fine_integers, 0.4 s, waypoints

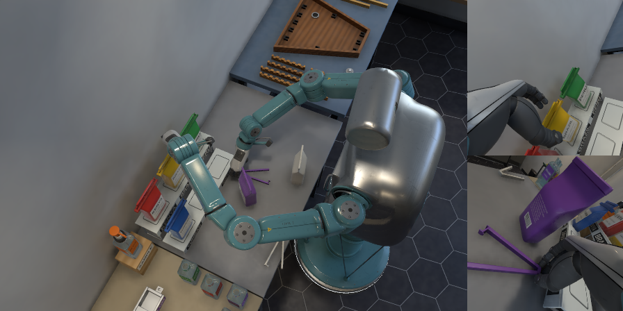R 499 91 16, 9 0 -100, 6 100 0, 10, tips 15 32 124, 21 62 126, 4 53 125. L 616 250 370, 0 -1 -100, -91 42 0, 62, tips 15 -8 124, 21 -85 126, 4 -85 125. Base. Camera 87 726 1641, 25 -38 -89, -89 -45 -6
49858,9081,1557,856,30473,-22,1041,1519,3185,12437,2083,6159,12553,365,5292,12528,61636,25048,37027,16854,-26435,127,6165,1457,-842,12434,2067,-8527,12560,425,-8486,12505,0,0,0

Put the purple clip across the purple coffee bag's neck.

49680,8397,2930,925,30596,-84,0,1711,4991,11939,2093,4890,12176,483,4935,12303,58023,24297,37651,12649,-28638,120,6202,1461,-820,12433,2063,-8549,12559,429,-8489,12504,-6,4,-2
